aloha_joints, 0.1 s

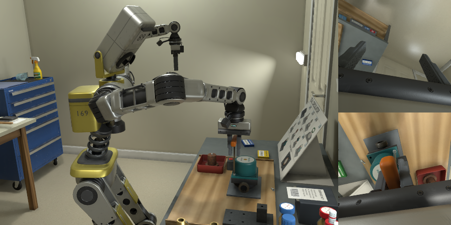R joints 112 38 -120 87 -71 76 150, 502 -215 167, 0 0 -100, -95 31 0, 17. L joints 12 132 -1 93 132 -99 2, 311 448 404, 0 0 -100, 0 100 0, 110. Torso joints 401. Base. Camera 288 -1325 615, -1 97 -25, 100 0 -4
[0.207, 2.305, -0.011, 1.628, 2.312, -1.730, 0.037, 1.00, 1.959, 0.658, -2.089, 1.515, -1.241, 1.326, 2.625, 0.16, 0.401, 0.000, 0.000, 0.000]

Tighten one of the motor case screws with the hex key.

[0.208, 2.305, -0.012, 1.628, 2.312, -1.731, 0.037, 1.00, 1.957, 0.662, -2.074, 1.516, -1.246, 1.339, 2.523, 0.00, 0.401, 0.000, 0.000, 0.000]
